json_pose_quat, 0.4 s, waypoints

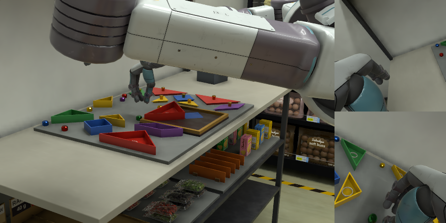R 631 -525 95, 0 1 -100, 86 -52 0, 14, tips 22 41 153, 34 75 155, 9 75 154. L 597 -63 325, 0 0 -100, -100 0 0, 119, tips 22 14 152, 30 -130 154, 6 -130 154. Camera 280 1070 549, 15 -94 -30, -99 -17 2
{"right": {"position": [0.631, -0.525, 0.095], "rotation": [0.004, -0.871, -0.491, -0.003], "gripper": 0.014, "thumb": [0.022, 0.041, 0.153], "index": [0.034, 0.075, 0.155], "middle": [0.009, 0.075, 0.154]}, "left": {"position": [0.597, -0.063, 0.325], "rotation": [0.001, 0.707, -0.707, -0.002], "gripper": 0.119, "thumb": [0.022, 0.014, 0.152], "index": [0.030, -0.130, 0.154], "middle": [0.006, -0.130, 0.154]}}

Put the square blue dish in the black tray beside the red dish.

{"right": {"position": [0.750, -0.421, 0.082], "rotation": [0.001, -0.939, -0.343, 0.004]}, "left": {"rotation": [0.002, 0.707, -0.707, -0.001]}}
